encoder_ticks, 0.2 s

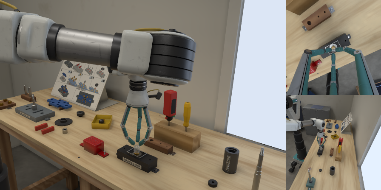R joints 84 48 -104 123 76 -77 -146, 472 -158 89, 0 0 -100, -73 -68 0, 15, tips 0 -13 200, 13 8 199, -11 7 200. Torso joints 477. Base. Camera -68 -851 567, 60 74 -32, 78 -62 2
3003,2596,867,3452,2911,1168,392,15,0,-13,200,13,8,199,-11,7,200,477,0,0,2048

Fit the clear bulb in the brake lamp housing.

3003,2596,866,3452,2911,1168,392,7,0,-8,200,9,6,199,-6,4,200,477,0,0,2048
